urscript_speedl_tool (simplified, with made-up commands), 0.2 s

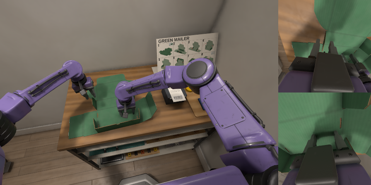R -71 683 384, 0 100 0, 97 0 25, 60. L -281 609 455, 10 99 3, 96 -11 26, 32. Base. Head -12 52. Camera 1478, 0 79 62, 100 0 0

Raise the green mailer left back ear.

right: speedl(in_tool([0.000, 0.000, 0.000, 0.00, 0.00, 0.00]), a=5)
right: rq_move(91)
left: speedl(in_tool([0.000, 0.006, 0.072, 0.07, 0.01, 0.00]), a=5)
left: rq_move(177)
set_base([0.000, 0.000, 0.00])
set_head([0.00, 0.00])
